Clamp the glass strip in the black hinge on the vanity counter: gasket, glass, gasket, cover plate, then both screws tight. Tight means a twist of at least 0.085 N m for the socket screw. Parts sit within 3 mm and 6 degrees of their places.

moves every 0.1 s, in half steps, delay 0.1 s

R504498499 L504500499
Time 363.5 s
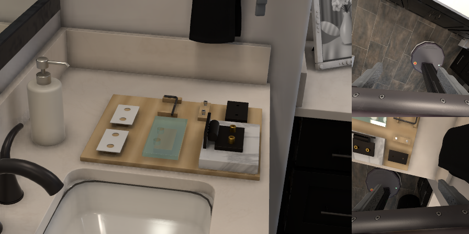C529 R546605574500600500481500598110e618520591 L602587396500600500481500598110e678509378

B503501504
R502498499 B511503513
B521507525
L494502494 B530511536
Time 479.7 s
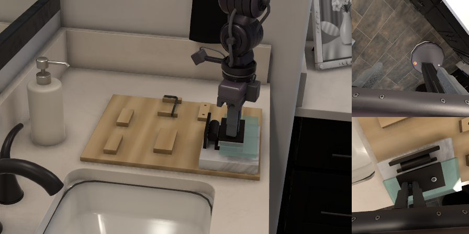C529 R535654515500600500536500593009e570540563 L603587350500600500448500586110e680509359

R503498501500496500510
R503498501500490500509
R503498501501474502500
R503498501501454502500
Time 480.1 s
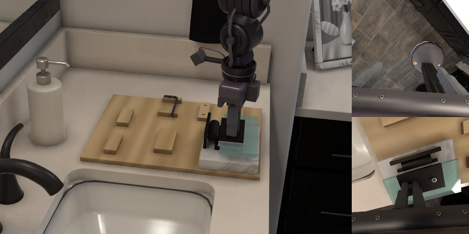C529 R535654515500600500530500595009e570540563 L603587350500600500448500586110e680509359

R502500499500424500500
R502500499500398500500
R502498499500386500500
R504498499500384500500
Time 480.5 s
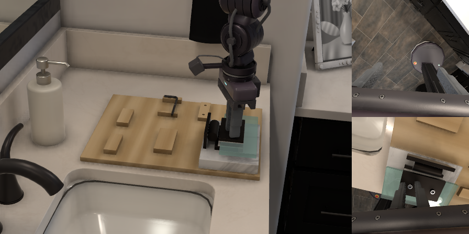C529 R535655516500600500467500595018e569538562 L603587350500600500448500586110e680509359

R504498499500384500500
R502498499500384500500e495498497
R503498501500384500500
R503500501500384500500
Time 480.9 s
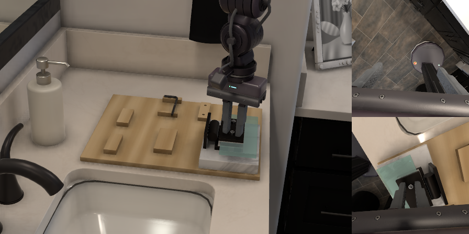C529 R535654515500600500406500533018e568536561 L603587350500600500448500586110e680509359

R503500501500384500500
R502498499500384500500
R502498499500384500500
R502498499500384500500
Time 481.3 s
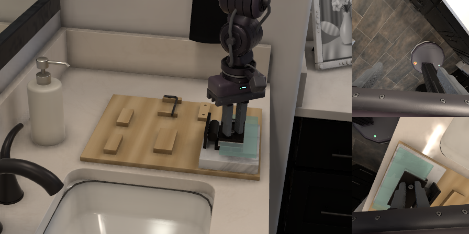C529 R535654515501600500415501447018e567534559 L603587350500600500448500586110e680509359

R503498501498384501500
R502498499498384501500
R503498501501384502500
R503500501501384502500
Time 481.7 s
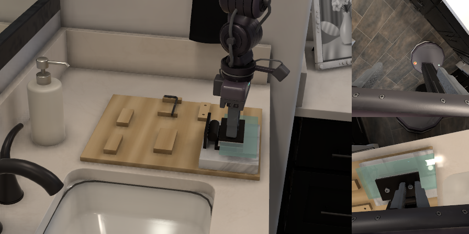C529 R535654515501600500488500401018e566531557 L603587350500600500448500586110e680509359

R502500499500386500500
R502498499500384500500
R503498501500384500500
R502498499500390500500
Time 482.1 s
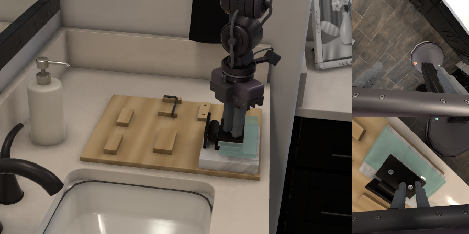C529 R535654515500600501570500429018e564529555 L603587350500600500448500586110e680509359

R503498501500424500500
R504498501500460500500
R504500499500484500500
R502500499
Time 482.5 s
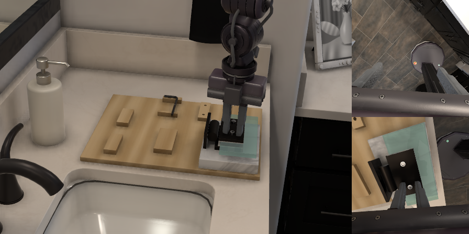C529 R535654515500600501596500471018e563526553 L603587350500600500448500586110e680509359

hold
hold
R503498501500500500482
hold
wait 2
